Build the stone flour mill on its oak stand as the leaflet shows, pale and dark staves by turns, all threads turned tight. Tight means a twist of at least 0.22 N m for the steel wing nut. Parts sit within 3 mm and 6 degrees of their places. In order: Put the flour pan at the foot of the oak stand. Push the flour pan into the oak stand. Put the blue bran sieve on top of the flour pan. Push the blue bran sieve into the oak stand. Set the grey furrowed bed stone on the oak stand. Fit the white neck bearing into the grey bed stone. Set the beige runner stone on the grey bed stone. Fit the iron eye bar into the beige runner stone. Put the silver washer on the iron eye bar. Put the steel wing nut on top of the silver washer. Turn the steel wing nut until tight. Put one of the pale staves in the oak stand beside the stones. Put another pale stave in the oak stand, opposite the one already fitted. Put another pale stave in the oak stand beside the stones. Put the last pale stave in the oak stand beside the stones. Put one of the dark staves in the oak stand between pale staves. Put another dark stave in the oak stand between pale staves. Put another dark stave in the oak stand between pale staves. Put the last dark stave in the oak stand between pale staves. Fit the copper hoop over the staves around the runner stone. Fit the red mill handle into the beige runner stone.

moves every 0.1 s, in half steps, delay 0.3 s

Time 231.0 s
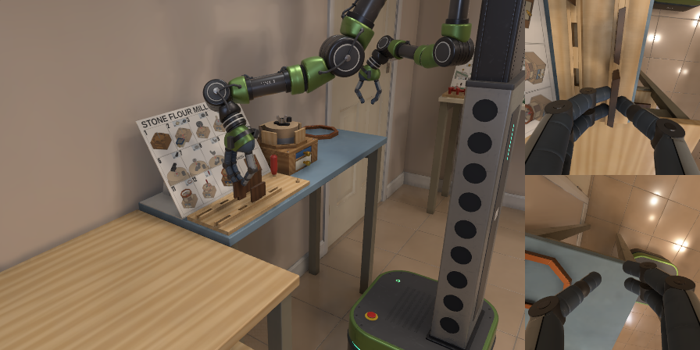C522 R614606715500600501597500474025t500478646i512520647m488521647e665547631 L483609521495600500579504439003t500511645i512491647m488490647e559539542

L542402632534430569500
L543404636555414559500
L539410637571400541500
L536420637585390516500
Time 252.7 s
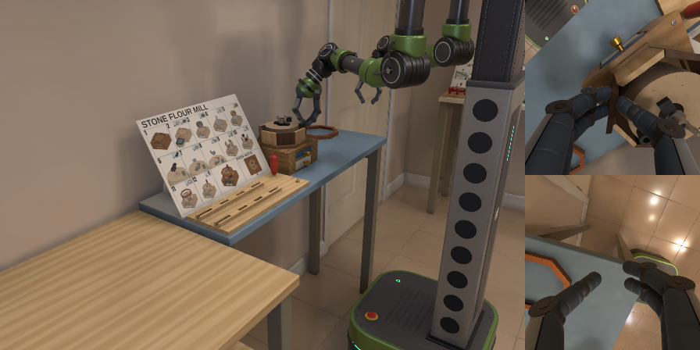C522 R614606715500600500597500474025t500478646i512520647m488521647e665547631 L537602621491600502402492484003t500512645i512492647m488491646e597547546

hold
hold
L500500497
hold
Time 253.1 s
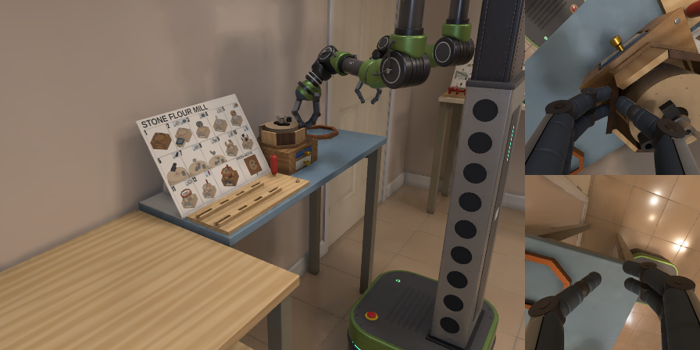C522 R614606715500600500597500474025t500478646i512520647m488521647e665547631 L537604621491600502402492484003t500512645i512492647m488491646e597547546

L502500499t500495498i500505498m500504498
Lt500499500i500501500m500500501
L504498499t500502500i500498500m500499500
Lt500503500i500497500m500498500
L503496498t500503499i500497499m500497499
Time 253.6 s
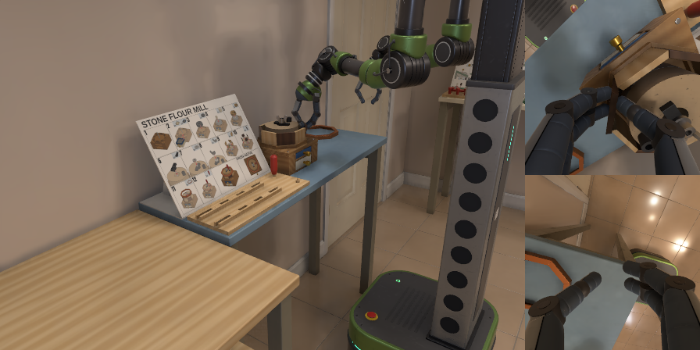C522 R614606715500600500597500474025t500478646i512520647m488521647e665547631 L537604621491600502402492484004t500512645i512491647m488490646e597547546

L502494496t500502500
L498488494i500496500m500498500
L493482490i500497500
L490474490
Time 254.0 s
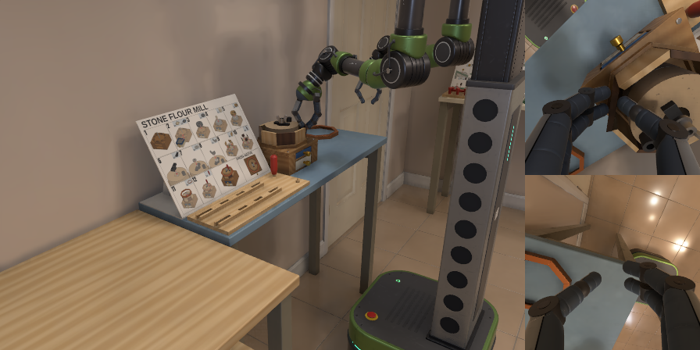C522 R614606715500600500597500474025t500478646i512520647m488521647e665547631 L537604621491600502402492484010t500515645i512488647m488488646e597547546

L493464490
L497460492m500499500
L498458494
L499466496
